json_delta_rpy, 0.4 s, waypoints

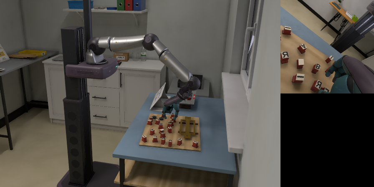R 561 -171 71, 0 0 -100, -100 0 0, 20, tips 15 22 124, 15 72 125, 6 43 74, -10 40 66, -22 39 60. Base. Camera 750 -1660 750, -22 91 -34, 97 24 1

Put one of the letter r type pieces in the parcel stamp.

{"arm": {"position": {"x": -1.0, "y": -4.1, "z": -14.2}, "rotation": {"roll": 0.1, "pitch": 0.0, "yaw": -2.0}, "thumb": {"thumb_x": 0.1, "thumb_y": 0.1, "thumb_z": 0.0}, "index": {"index_x": -0.1, "index_y": -0.3, "index_z": 0.0}, "middle": {"middle_x": -0.4, "middle_y": 0.5, "middle_z": -0.4}, "ring": {"ring_x": 0.0, "ring_y": 0.0, "ring_z": 0.1}, "little": {"little_x": 0.2, "little_y": 0.0, "little_z": 0.0}}, "base": {"forward": 0.0, "left": 0.1, "turn_left": 0.0}}
